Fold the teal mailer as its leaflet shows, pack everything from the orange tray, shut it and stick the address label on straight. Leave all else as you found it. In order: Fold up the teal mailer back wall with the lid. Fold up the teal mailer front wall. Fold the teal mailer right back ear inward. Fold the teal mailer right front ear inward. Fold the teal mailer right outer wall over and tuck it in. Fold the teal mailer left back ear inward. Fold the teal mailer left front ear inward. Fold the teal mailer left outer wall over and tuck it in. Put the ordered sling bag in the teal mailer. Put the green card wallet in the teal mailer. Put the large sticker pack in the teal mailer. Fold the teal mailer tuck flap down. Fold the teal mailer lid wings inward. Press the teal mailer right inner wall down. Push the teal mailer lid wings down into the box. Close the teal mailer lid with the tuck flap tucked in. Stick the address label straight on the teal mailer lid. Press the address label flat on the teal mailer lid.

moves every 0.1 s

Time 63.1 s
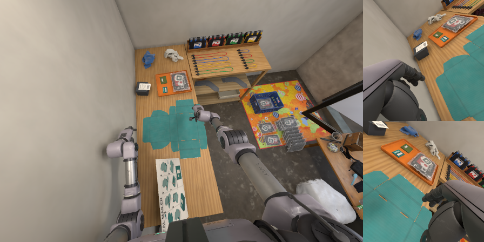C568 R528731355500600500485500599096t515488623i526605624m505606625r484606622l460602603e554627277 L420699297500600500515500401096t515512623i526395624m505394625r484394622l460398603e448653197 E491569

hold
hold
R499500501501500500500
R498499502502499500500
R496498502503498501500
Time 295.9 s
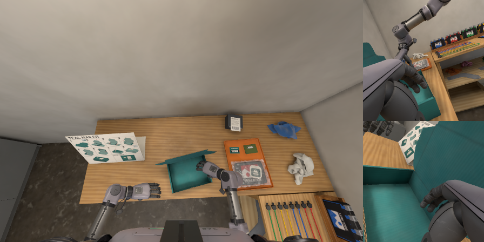C568 R540719245481598491418489556070t515505624i524589625m505590625r485590621l463588609e561642166 L458707210542587475410537478061t515493624i524417625m505416625r486414622l463412609e414628157 E500569

R545480513507503499500t500509500i500496500m500497500 L461479472497504490500t500489500i499510500m500511500r501511500l502509501
R548486512506505499500t500501500i500498500r500499500 L460480472497504490500t500489500i499510500m500511500r501511500l502509500
R549493512506506499500t500502500i500498500r500499500 L461481473497504491500t500490500i500505500m500510500r501510500l502509500
R551499512506506499500t500498500m500498500 L463481474497504492500t500492500i500505500m500504500r500505500l502510500
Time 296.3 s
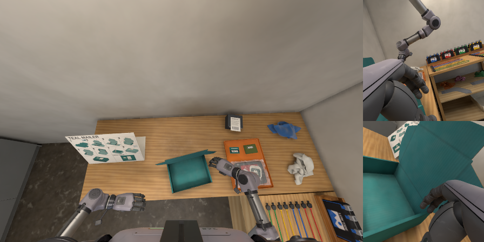C568 R561714251482598502422484560064t515508624i524587625m505588625r486587621l464587610e587635165 L441698198552579468414548482036t515479624i523427625m505429625r487428622l466425609e389612162 E500569

R551504512505507499500t500499500 L470485478498503493500t500497500i500504500m500503500r500504500l501505500
R550506514504509499500 L478489484498502495500t500501500i500501500m500499500l501503500
R550507515504509499500 L488494492499501497500t500495499i500503500m500503500
R549507516503509499500 Lt500499500i500501500m500501500
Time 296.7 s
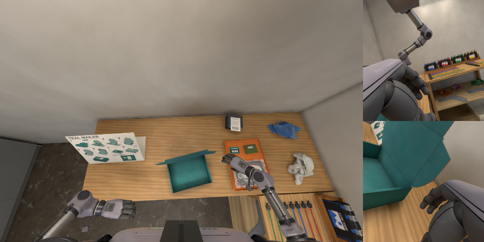C568 R582716257483598510430481569064t515507624i524587625m505587625r486587621l464587610e607627171 L434693192556576466417553483030t515476624i522431625m505431625r487431622l467429609e379603166 E500569

R548507518503510499500 Lt500497500i500502500
R547506520502510499500 Lt500501500i500499500
R546505522502510499500
R545503523502510499500
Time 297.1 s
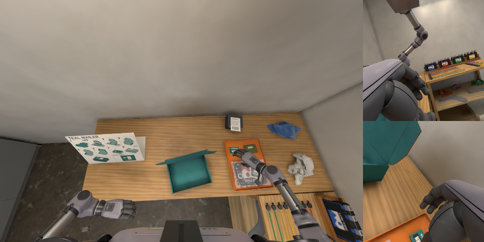C568 R603719267486598515441480578064t515507624i524587625m505587625r486587621l464587610e616623180 L434693192556576466417553483030t515476624i523430625m505431625r487431622l467429609e380603166 E500569

R544502524502510499500
R540500524501509499500
R531499520500507499500
R522499514500505500500
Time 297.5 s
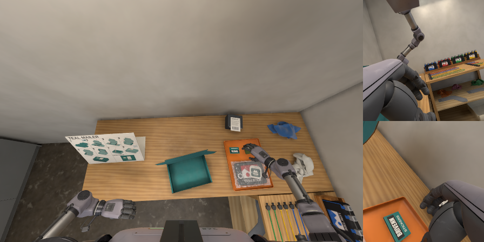C568 R619718276489598518450479584064t515507624i524587625m505587625r486587621l464587610e619623190 L434693192556576466417553483030t515476624i523430625m505431625r487431622l467429609e379603166 E500569

R512500507501503500500
hold
hold
hold
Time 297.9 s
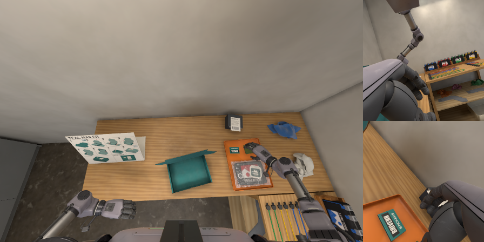C568 R621718277489598519452478585064t515507624i524587625m505587625r486587621l464587610e620623191 L434693192556576466417553483030t515476624i523430625m505431625r487431622l467429609e380604166 E500569

R499511501
R499522501499500499500
R498528500
R499529498
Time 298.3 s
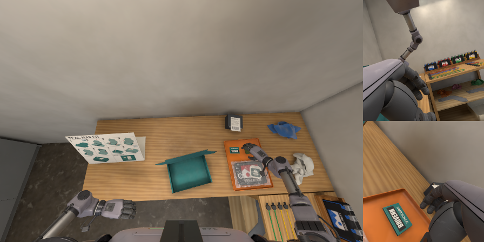C568 R620728277490598518452479585064t515507624i524587625m505587625r486587621l464587610e614629195 L434693192556576466417553483030t515476624i523430625m505431625r487431622l467429609e380604166 E500569

R500528498
R500526498
R500522494
R501517488
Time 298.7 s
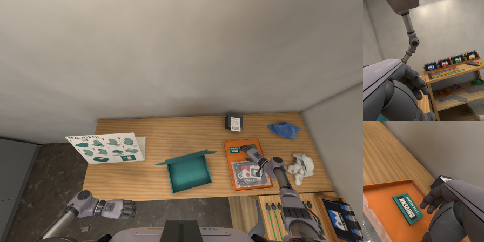C568 R620737276490598518452479585064t515507624i524587625m505587625r486587621l464587610e609635204 L434693192556576466417553483030t515476624i523430625m505431625r487431622l467429609e380604166 E500569

R503511481
R502504478
R502501475t500499500
R502500475
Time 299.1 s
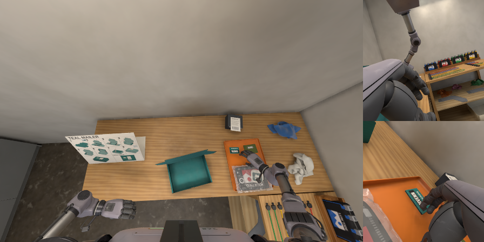C568 R621740266490598518452480585064t515508624i524587625m505587625r486587621l464587610e609634201 L434693192556576466417553483030t515476624i523430625m505431625r487431622l467429609e380604166 E500569

R502497478
R502492482t500498500
R502477492t500499500
R501464501
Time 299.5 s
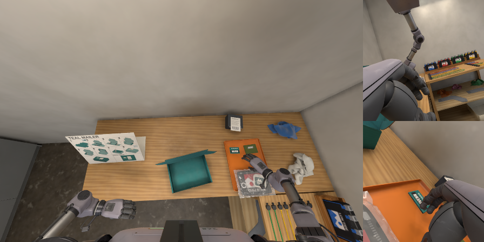C568 R622733260490598518452480585065t515507624i524587625m505587625r486587621l464587610e614629191 L434693192556575466417553483030t515476624i523430625m505431625r487431622l467429609e380604166 E500569

R500463504
R498472504
R498485503
hold
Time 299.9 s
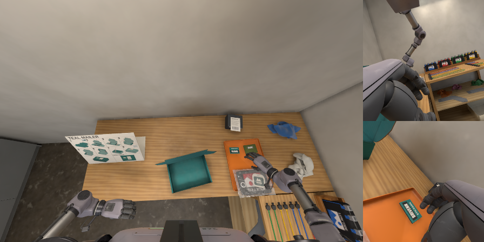C568 R621723261490598518452480585065t515507624i524587625m505587625r486587621l464587610e621619185 L434693192556575466417553483030t515476624i523430625m505431625r487431622l467429609e380604166 E500569

R500500500
hold
B499500499
B495499493
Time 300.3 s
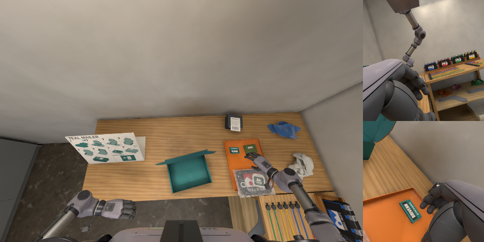C568 R622723261490598518452480585065t515507624i524587625m505587625r486587621l464587610e621619185 L434693192556576465417553483030t515476624i523430625m505431625r487431622l467429609e380604166 E500569

L500500499 B488497480
B479496465
B471494453
B465493443
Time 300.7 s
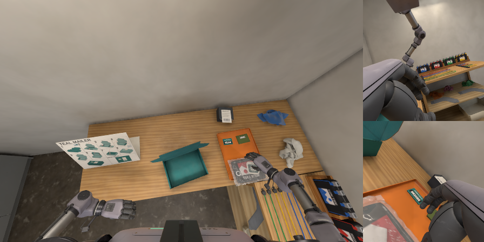C568 R623723255491598518454480587065t515507624i524587625m505587625r486587621l464587610e620619183 L433693192555576464417553486030t515476624i523430625m505431625r487431622l467429609e378603167 E500569

B460493435
B456493430
B454493426
B456493428
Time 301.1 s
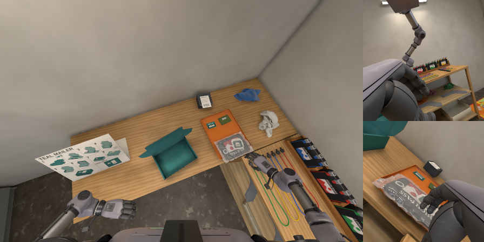C569 R622724254490598518454480586065t515507624i524587625m505587625r486587621l464587610e620620184 L433694189555575464417553485030t515476624i523430625m505431625r487431622l467429609e378604164 E500569

B458493432
R499500501 B463493439
B468494448
B475495459
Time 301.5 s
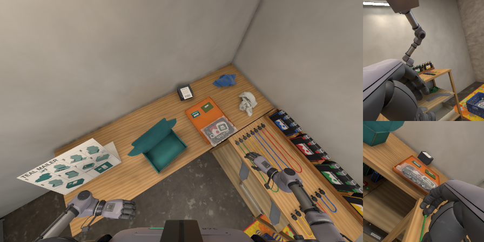C569 R621724263490598518451480585065t515507624i524587625m505587625r486587621l464587610e621620187 L433694192556575466417553482030t515476624i523430625m505431625r487431622l467429609e379604166 E500569

B484497473
B493499488
hold
hold
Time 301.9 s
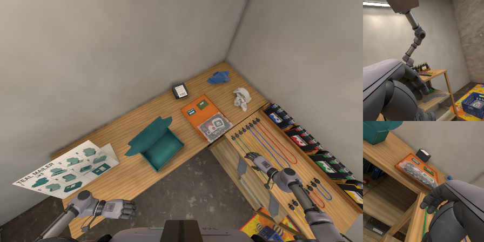C569 R617725258490598518452479585065t515507624i524587625m505587625r486587621l464587610e617621182 L430695188556576466417553483030t515476624i523430625m505431625r487431622l467429609e376605162 E500569

hold
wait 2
R500501500 L500501500
R500506500e500506500 L500506500e500506500
R500513500e500513500 L500513500e499513500
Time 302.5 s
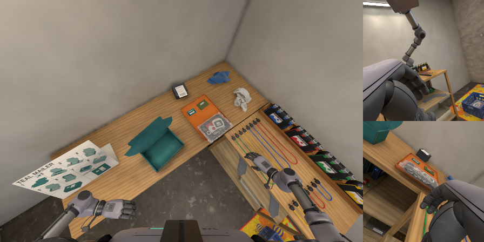C569 R617726258490598518452480585065t515507624i524587625m505587625r486587621l464587610e617622182 L430696188556576466417553483030t515476624i523430625m505431625r487431622l467429609e376606162 E500569

R500520500e500520500 L500520500e501520500
R500525500e497525502 L500525500e504526498
R500525500e497525502 L500525500e504526498
R500521500e499521501 L500521500e501521500
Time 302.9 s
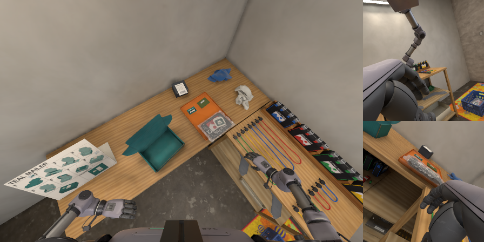C569 R621722259490598518451479585065t515507624i524587625m505587625r486587621l464587610e620618183 L433693189556575466417553482030t515476624i523430625m505431625r487431622l467429609e381603162 E500569

R500520500e500520500 L500520500e499520500
R500520500e500520500 L500520500e499520500
R500520500e500520500 L500520500e500520500
R500519500e501519500 L500519500e499519500
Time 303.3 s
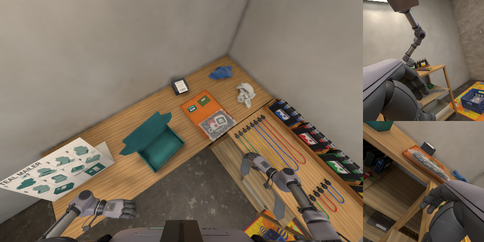C569 R619727260490598518452480585065t515507624i524587625m505587625r486587621l464587610e617623185 L430698192556575465417553483030t515476624i523430625m505431625r487431622l467429609e378608165 E500569

R500519500e501519500 L500519500e499519500
R500518500e502518499 L500518500e497517501
R500511500e505511498 L500511500e494510503
hold
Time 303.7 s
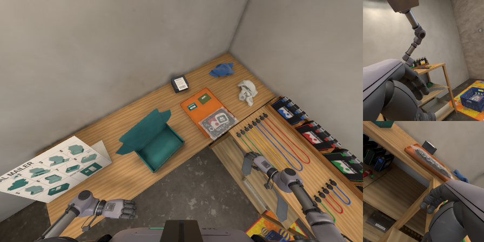C569 R618724262490597520451478584065t515507624i524587625m505587625r486587619l464587610e619620185 L431696192556575466417553483030t515476624i523430625m505431625r487431622l467429609e377606166 E500569

Rr500500503
R500508499
hold
Rr500499503
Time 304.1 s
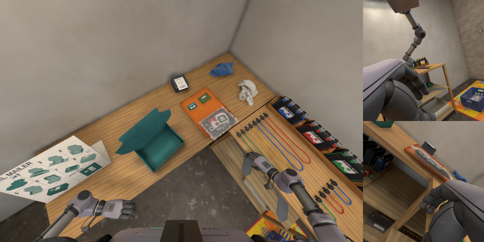C569 R618723262491597521451477584065t515507624i524587625m505587625r486587620l464587610e619619185 L431695192556575466417553483030t515476624i523430625m505431625r487431622l467429609e377605166 E500569

R498507502497500501500r500500503
R494503508499500503500
R487498517503499506500r500502503
R478491528507498508500
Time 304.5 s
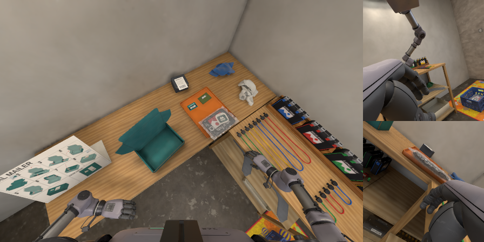C569 R615722266487596525452472583065t515507624i524587625m505587625r486587623l464587610e618621186 L431695192556575466417553483030t515476624i523430625m505431625r487431622l467429609e377605166 E500569

R475483534510498509500r500501500
R474480535512498509500r500500499
R473480536513498510500
R472480537514497510500r500500499
